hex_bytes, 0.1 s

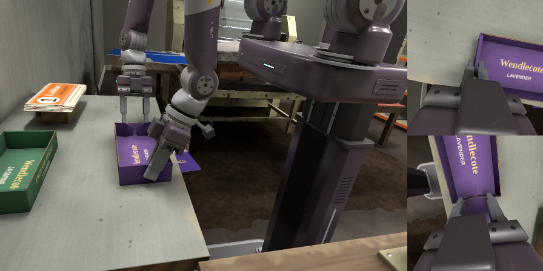R -168 302 744, 11 94 -33, -95 -1 -33, 52. L -80 328 509, -38 91 -18, -32 5 95, 11. Base. Camera 357, 5 41 91, 99 -11 0

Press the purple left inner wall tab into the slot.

8008008008008008006FE7F280281A7E57F47F4ECA800800800
